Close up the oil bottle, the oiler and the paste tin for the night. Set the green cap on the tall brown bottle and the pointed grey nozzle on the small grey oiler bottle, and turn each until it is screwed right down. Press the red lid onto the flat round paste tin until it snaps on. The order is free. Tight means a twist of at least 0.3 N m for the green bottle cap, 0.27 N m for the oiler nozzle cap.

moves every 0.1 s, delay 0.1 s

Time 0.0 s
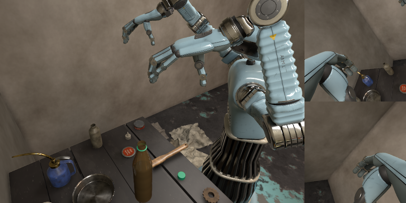C534 R484564469500600500403500524108t516523626i525655627m507655627r489656622l472656603e561553514 L518557363500600500597500476108t516477626i525345627m507345627r489344622l472344603e583577334

hold
R500503501 L500503501e495503501
R499512501e499508502 L499511501e490514502
R497520501500500499500e498514503 L497519501e486523503
R498524500e496519504 L498523500500500499500e485527502
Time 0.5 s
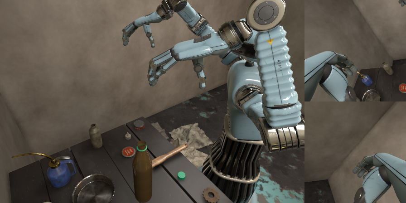C534 R484569469501600500403501524108t516523626i525655627m507655627r489656622l472656603e560557515 L517562363500600500597500476108t516477626i525345627m507345627r489344622l472344603e580583334

R500522500e496518505 L500522500e486526502
R503517500e497516504 L503517500e486524503
R504508500500500501500e499511502 L504509500500500501500e488516504
R503501500e501503500 L503501500e493506502
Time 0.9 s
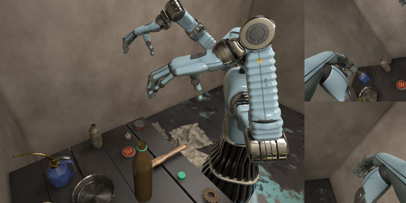C534 R484577469500600500403500524108t516523626i525655627m507655627r489656622l472656603e559564517 L517570363500600500597500476108t516477626i525345627m507345627r489344622l472344603e574593335

L503498500
hold
hold
R499501500
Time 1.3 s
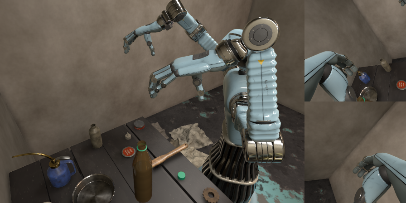C534 R484576469500600500403500524108t516523626i525655627m507655627r489656622l472656603e559563517 L518570363500600500597500476108t516477626i525345627m507345627r489344622l472344603e573593336

R500502498t500507501i500489500m500489500r500489500l500494503
R500507494500498500500t500509502i500488500m500488500r500488500l500491503
R498516488500496500500t500511500i500489500m500489500r500489500
R497525480500493500500t500508500l500495500
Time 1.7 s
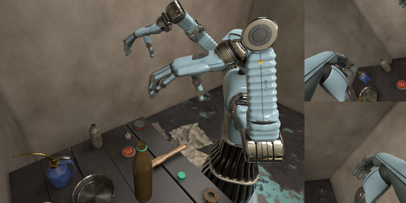C534 R484580466500600500402500521096t516531628i525644627m506644627r489644622l472647606e558565517 L518570363500600500597500476108t516477626i525345627m507345627r489344622l472344603e573593336

R496533473500491500500t500505501i500498501m500499500l500498500
R495540468500489500500t500500499i500499500m500499500
R494545465499489500500t500501499
R494546463499488500500t500504501i500496500m500498500
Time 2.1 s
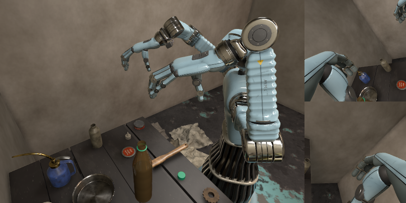C534 R481597452500600500400500506091t516534627i525642628m506642627r489643622l472645606e552572516 L518570363500600500597500476108t516477626i525345627m507345627r489344622l472344603e573593336

R494545463500488500500t500499501i500500499m500499500
R494545463500488500500t500498499i500499500
R494546464499488500500t500502498i500498500m500499500
R494546464499488500500t500500499i500501500m500501500
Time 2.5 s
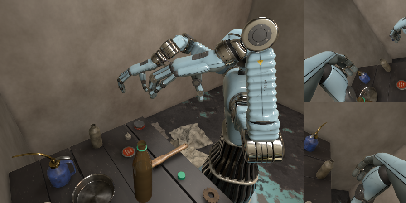C534 R478616436500600501401500488090t516534627i525640627m506641627r489643622l472645606e546582511 L518570363500600500597500476108t516477626i525345627m507345627r489344622l472344603e573593336

R494545464499488500500t500502501i500499501m500499500
R494545464500488500500t500500499i500503500m500501500
R493546464500488500500
R493546464499488501500
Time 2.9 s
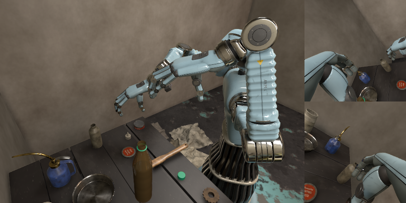C534 R476636420501600501405501470089t516535627i525641628m506641627r489643622l472645606e540594502 L518570363500600500597500476108t516477626i525345627m507345627r489344622l472344603e573593336

R493545465499489501500
R494544468499489501500
R495541473499491501500t500499500
R496535480499494501500
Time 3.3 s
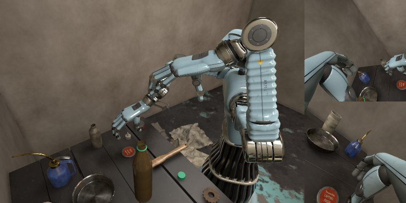C534 R473656406501600500411501455088t516537627i525642627m506642627r489643622l472645606e538606493 L518570363500600500597500476108t516477626i525345627m507345627r489344622l472344603e573593336

R497527488500496501500
R498517495
R499509500
R500503501
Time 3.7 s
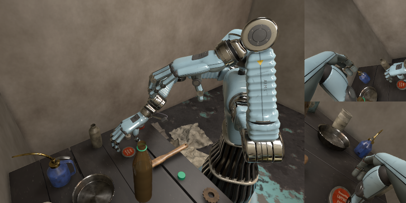C534 R472664403500600500412500452089t516536627i525642627m506642627r489643622l472645606e538611490 L518570363500600500597500476108t516477626i525345627m507345627r489344622l472344603e573593336

hold
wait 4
R500499501
hold
hold
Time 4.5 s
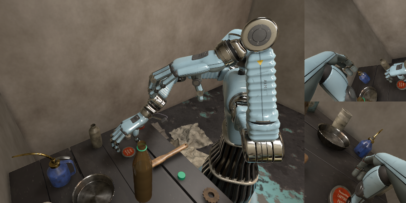C534 R472664403500600500412500452089t516536627i525642627m506642627r489643622l472645606e538612490 L518570363500600500597500476108t516477626i525345627m507345627r489344622l472344603e573593336

hold
R501505500t500501500i500499500m500499500r500496500l500497500
R501512500t500506501i500495501m500497500
R500519500t500502500i500498500m500499500
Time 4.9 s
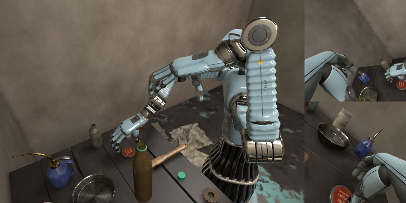C534 R472667403500600500412500452087t516537627i525641628m506641627r489640622l472643607e538613490 L518570363500600500597500476108t516477626i525345627m507345627r489344622l472344603e573593336

R500521501t500508501i500494501m500496500
R504517503t500502500i500499500m500498500
R510510505500498500500t500507501i500495500m500496500
R519504511500496500500t500497499i500502499m500501500
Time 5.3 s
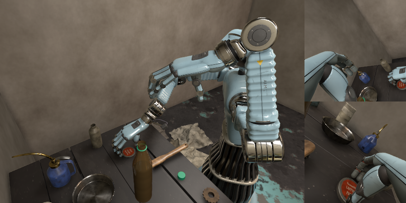C534 R474674404500600500413500451077t516543628i525636628m506638627r489639622l472642606e538617492 L518570363500600500597500476108t516477626i525345627m507345627r489344622l472344603e573593336

R526501517500495499500m500501500
R530500520500494499500t500496499
R531500521500493500500
R531500522500493500500e504501535
